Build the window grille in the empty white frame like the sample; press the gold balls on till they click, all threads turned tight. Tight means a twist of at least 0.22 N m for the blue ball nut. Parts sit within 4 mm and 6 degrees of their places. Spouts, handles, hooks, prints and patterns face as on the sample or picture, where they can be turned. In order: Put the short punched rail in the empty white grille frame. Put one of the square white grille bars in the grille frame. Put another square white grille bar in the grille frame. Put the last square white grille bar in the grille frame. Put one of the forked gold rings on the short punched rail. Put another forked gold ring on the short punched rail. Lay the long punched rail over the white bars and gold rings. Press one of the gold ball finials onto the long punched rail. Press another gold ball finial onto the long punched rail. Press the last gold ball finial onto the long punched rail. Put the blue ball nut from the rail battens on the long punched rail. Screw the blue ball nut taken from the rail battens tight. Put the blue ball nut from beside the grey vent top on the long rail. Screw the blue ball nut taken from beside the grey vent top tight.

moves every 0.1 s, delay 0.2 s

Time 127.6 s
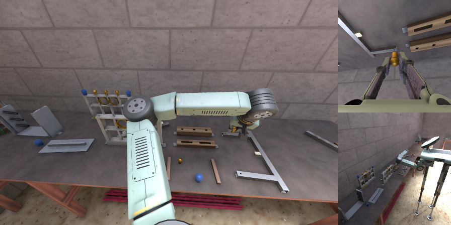C535 R579593354521584551407501536021e477554329 E504535

R446488507499490500500
R446488507499490500500e462503479
R447488506500491500500e463504477
R447488507500491501500e465503476
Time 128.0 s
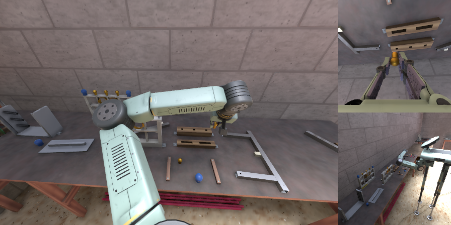C535 R553587357513584553402502521021e459553321 E504535

R446487506500490501500e467503474
R447488506499490500500
R447488507499491500500
R448488506500491501500
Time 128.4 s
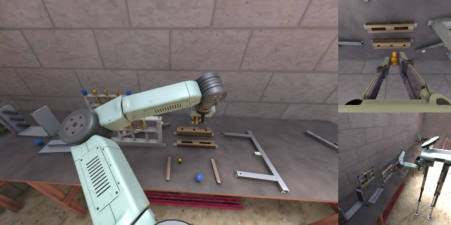C535 R530581359505584554400501508021e443555310 E504535

R448488506500491501500
R447488506500490500500
R447488506500490500500e480497468
R448488506500491501500e483489465
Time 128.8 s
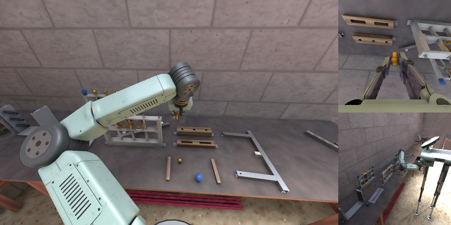C535 R510577361499584554400501496021e432557297 E504535

R448488506500491501500
R447489506500491500500
R449492506500491500500
R455496505500492500500
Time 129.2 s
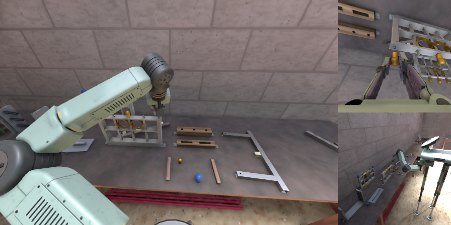C535 R487572364491584553402501482021e424555283 E504535

R471504503500494501500
R487512501
R497510500
hold
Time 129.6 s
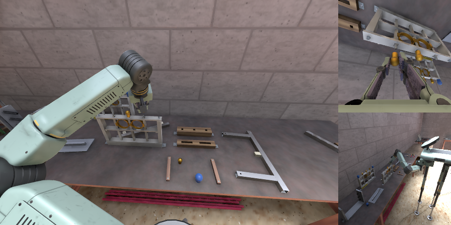C535 R468571365486584552404501471021e420558275 E504535

hold
hold
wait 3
R501504501
R501507501
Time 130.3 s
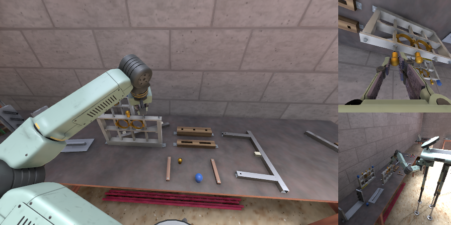C535 R468573365485584552404501471021e419559275 E504535

R500508500
R500508500
R500507500
R500506500
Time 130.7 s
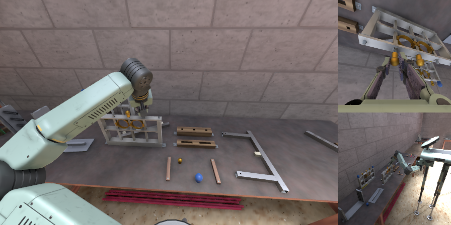C535 R468576365485584552404501471021e419560275 E504535

hold
R500501500
hold
hold
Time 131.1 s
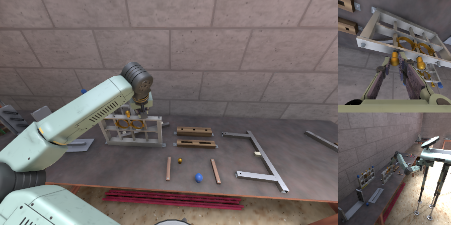C535 R468578366485584552404501471021e419561274 E504535

R500503500
R500506501
R499507502
R499510502
R499512503
R499514503
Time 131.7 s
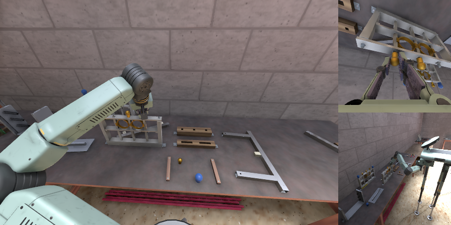C534 R468579366485584552404501471021e418562275 E504535

hold
hold
R499513503
hold
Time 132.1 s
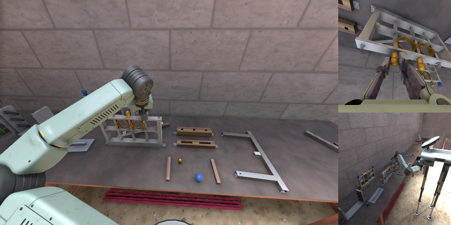C534 R468579366485583554404501471021e418563274 E504535

hold
R499509503
R500506502
R500502501
R500498500
R500495500
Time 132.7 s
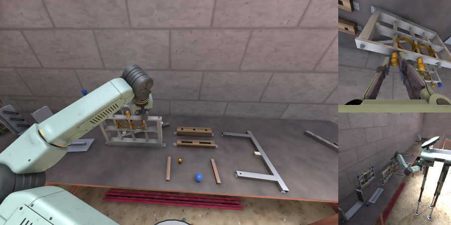C534 R468579366485584553404501471020e418562274 E504535

R500493500
R500494500
hold
hold
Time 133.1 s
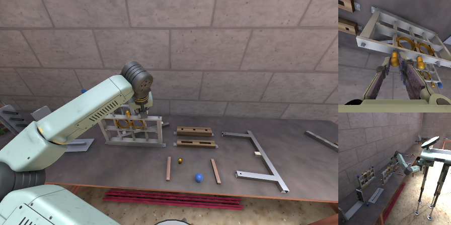C535 R468577366485584552404501471020e419561274 E504535

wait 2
R501501498505499501500
R501503497510499501500
R501505497512499501500
R501505498510499501517
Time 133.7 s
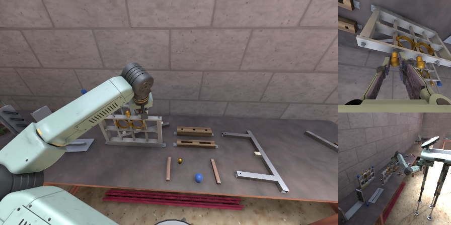C535 R468578365484582555405501470021e418561273 E504535

R501502498505499501500
hold
hold
R500501500
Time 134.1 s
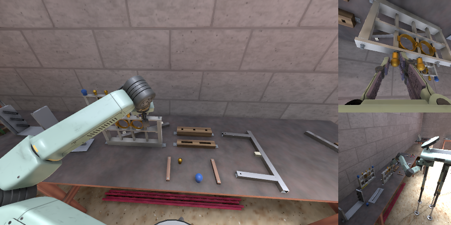C535 R468579365482574564405503469028e416565269 E504535

hold
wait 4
R499501500
hold
hold
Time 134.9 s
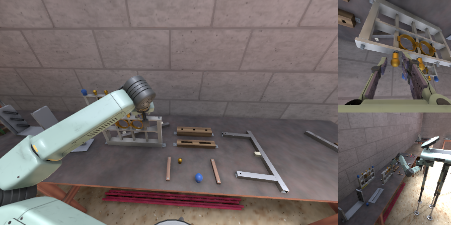C535 R468579364482574564405503469038e416565269 E504535

hold
R502493495
R505487489500500500511e500496498
R515486485500502500500
R527490484499504500500
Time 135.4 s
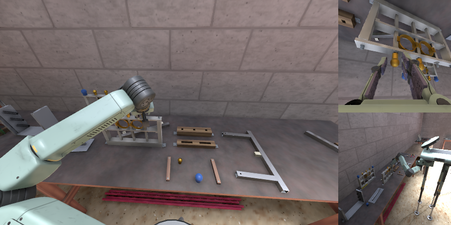C535 R468578364482574564405503469038e416564268 E504535

R540499488498507501500
R549508493497509501500
R552513496497510500500
R554514495497510500500
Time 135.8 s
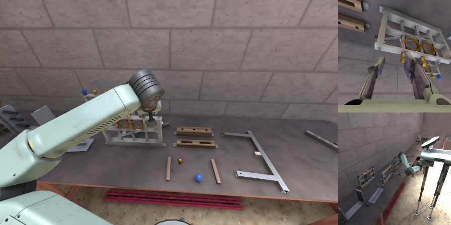C535 R480574358485575565403502475049e418560272 E504535

R554513494498510501500e518492535
R553513494498511501500
R552513494497511500500
R552514492497510500500
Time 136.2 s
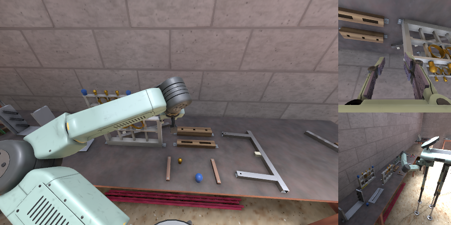C535 R503580356493577563401500489049e425555286 E504535

R551515490497510500500
R550516488497511500500
R550517486497511500500e530498531
R549518484498510500500e532499530
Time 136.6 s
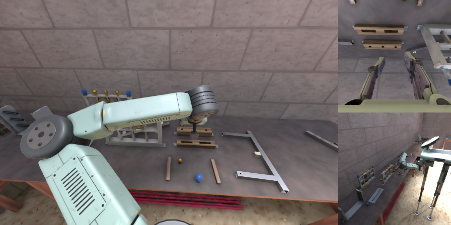C535 R523585353501580561400499503049e436551300 E504535

R547519482498510500500e532499527
R546520481497511500500e534500525
R546521479497511501500e537500525
R545521478498510501500e539500523
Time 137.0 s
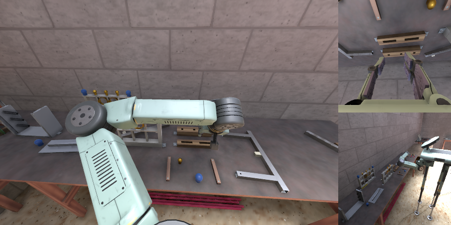C535 R544593347509582557402499518049e450550313 E504535

R546522477497510500500e541503522
R545522477497510500500e541505520
R544522477497510500500e542507518
R545521477497511500500
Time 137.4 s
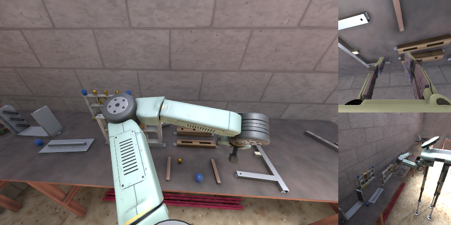C535 R567603336518584551406499535049e468550324 E504535

R543521478497510500500
R539519481498509500500
R530514484498507500500
R519509490499505500500
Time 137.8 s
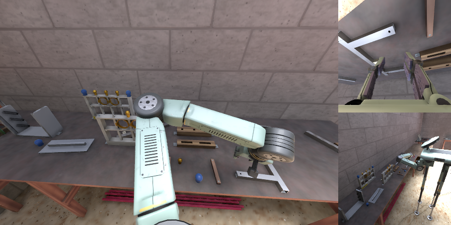C535 R586613327524587544412500548049e487553331 E504535

R509504496
hold
hold
hold
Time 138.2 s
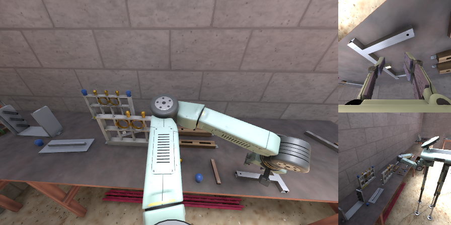C535 R595617322527587541416500555049e497555333 E504535

hold
hold
B499503503
B497510508
B495517514
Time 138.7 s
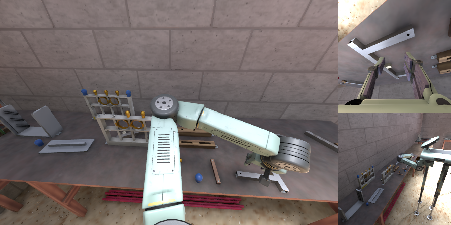C535 R596617322527587541417500555049e496555333 E504535

B494524520
B492529525
B490533528
B489537531
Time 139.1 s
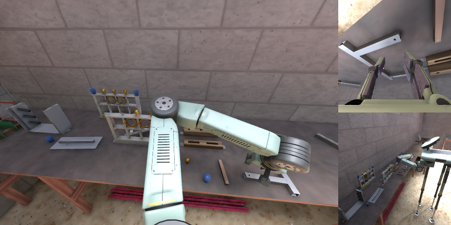C535 R596618322527587541416500555049e496555333 E504535

B488539532
B488539533
B489538532
B489537532
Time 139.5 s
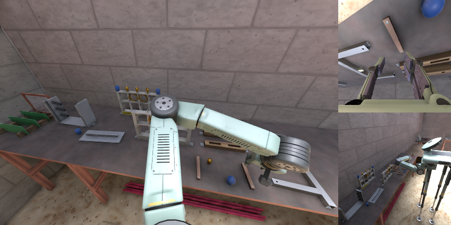C535 R596617322527587541416500555049e496555332 E504535

B490534529
B491530525
B493524520
B495517515
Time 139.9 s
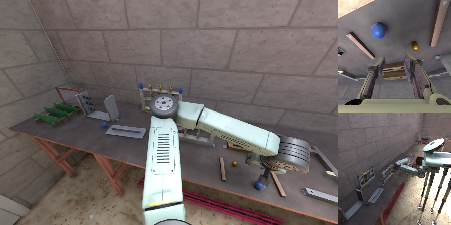C535 R596617322527587541417501555049e496555332 E504535

B497510509
B499504503
hold
hold
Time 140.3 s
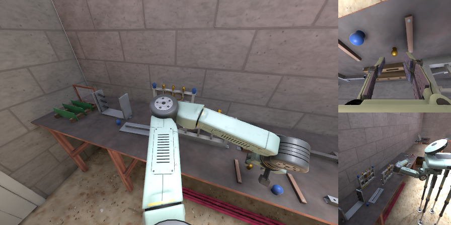C535 R596617322527587541417501555049e497555333 E504535

hold
hold
R503503503
R507507505
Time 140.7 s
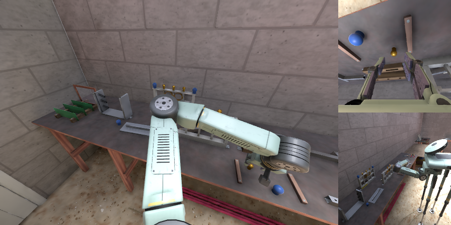C535 R596617322527587541417500555049e496555333 E504535

R507511506
R505511506
R502507504
R501503501
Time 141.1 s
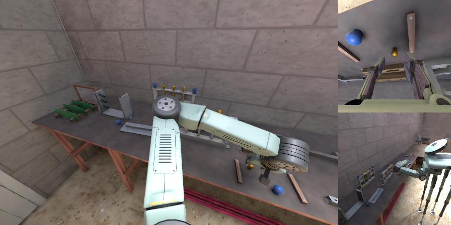C535 R598620324527587541416500555049e498556333 E504535

hold
hold
hold
R501506502500500500489
R503513504
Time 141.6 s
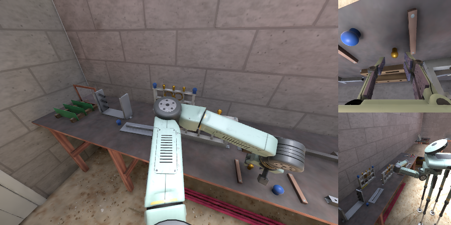C535 R599622325527587541416500555049e499558333 E504535

R504517506
R505516506500500500488
R504514506
R503512505
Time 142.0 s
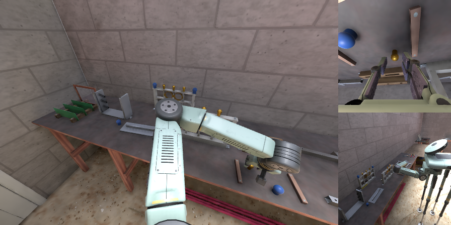C535 R599626326527587541417500555038e500560334 E504535

R502506503
hold
hold
R500500500500500500471
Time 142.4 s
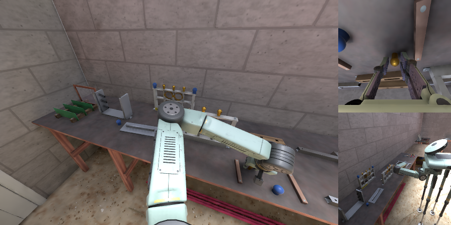C535 R601632328527587541416500555030e501563335 E504535

hold
hold
hold
hold
hold
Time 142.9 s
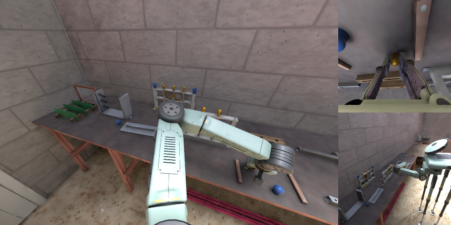C535 R601632328527587541417500555022e501563335 E504535

hold
hold
hold
hold
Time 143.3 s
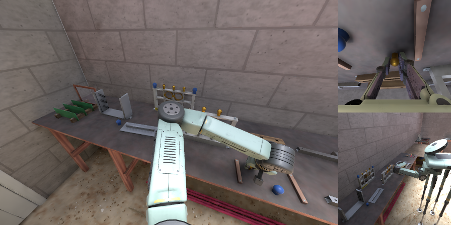C535 R601632328527587541416500555021e501563335 E504535

R500492500
R500482500
R499472500
R500467500
R500471500
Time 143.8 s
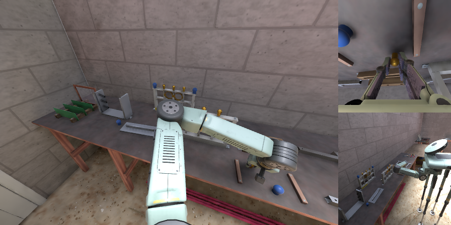C535 R601628328527587541417500555020e501561334 E504535

R500479500
R500490500
hold
R501500500
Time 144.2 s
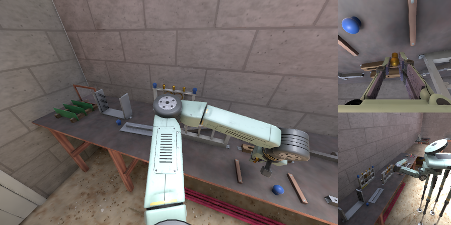C535 R601616328527587540416500555020e499555333 E504535

hold
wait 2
R493495503
R486489507500498500500e484498499
R476480512500496500500e475495496
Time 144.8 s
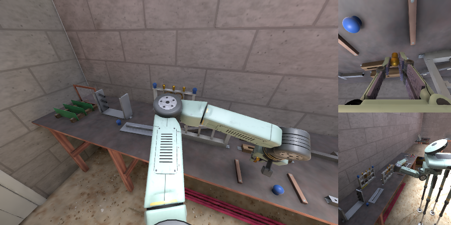C535 R601615329527587541417500555020e499554332 E504535

R468475516500495500500
R463470518500495500500
R462469519500494501500e463493490
R461468519500494501500e466507494
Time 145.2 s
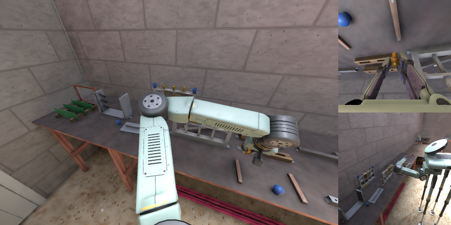C535 R591607333525587542414501551020e488552330 E504535

R462469520500494500500e468509493
R461469520500493500500e468502489
R460468520500493501500
R461469520500494501500
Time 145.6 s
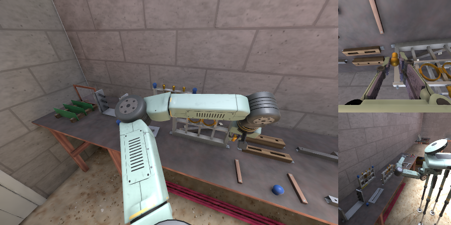C535 R575594341522587544410501544020e472553327 E504535

R461469521500494500500
R462471522500494500500
R462472525500493500500
R462476530500493500500
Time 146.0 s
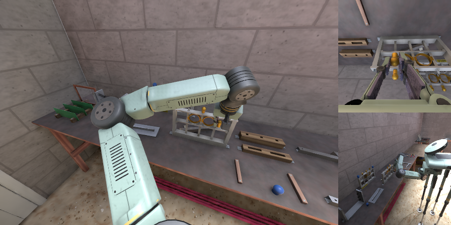C535 R555578351517587545406501534020e459551320 E504535

R463480534500493500500
R466487538500494501500
R470493541501494501500
R473500543501494500500
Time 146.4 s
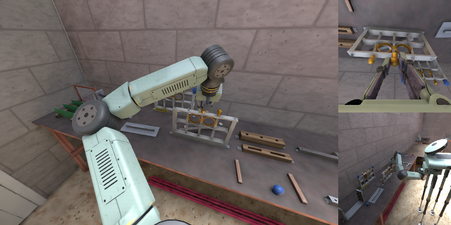C535 R539569364513588546403502525020e451550314 E504535

R479506537501495500500e498510503
R487512524501497500500
R495515510
R499511503
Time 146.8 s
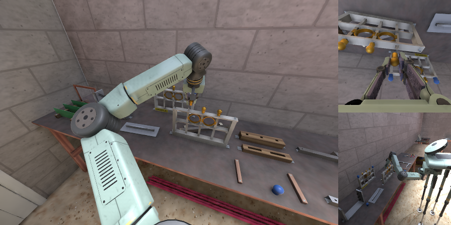C535 R528569381509588547401501517020e449552314 E504535

hold
hold
hold
hold
hold
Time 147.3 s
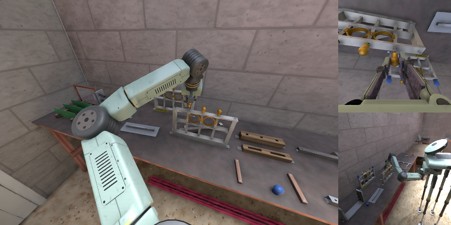C535 R527573383509587548401501517020e448555314 E504535

hold
R500503500500499500500
R500507500
R500509500
R500508500
R500507500
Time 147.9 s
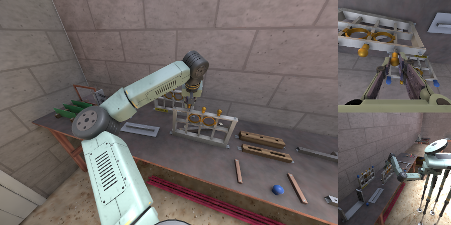C535 R527575383509587548401501516020e448555314 E504535

R500506500
R500504500
hold
hold
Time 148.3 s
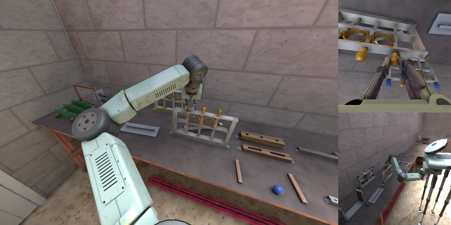C535 R527578383509587548401501516020e447557314 E504535

hold
R500502500
R500505501
R500507502
R500510502499500500500
